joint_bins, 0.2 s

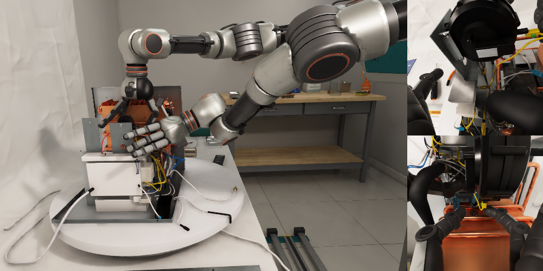R joints 79 7 -77 41 70 -89 36, 778 -183 299, 5 -4 -100, 100 -4 5, 26, tips 0 -23 145, 23 101 130, 0 21 147, -23 103 129. L joints 77 -14 -132 53 25 -64 -170, 779 -92 257, 91 11 -40, -4 -94 -34, 100, tips 0 59 145, 23 -103 129, 0 -58 147, -23 -102 130. Torso joints 842. Base. Camera 662 614 475, -9 -96 -26, -99 10 -3

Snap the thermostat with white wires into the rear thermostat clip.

128 128 128 128 128 128 128 52 128 128 128 128 128 128 128 128 128 128 128 128 127 127 124 127 120 124 135 201 128 128 128 128 128 128 128 128 128 128 128 128 128 128 128 128
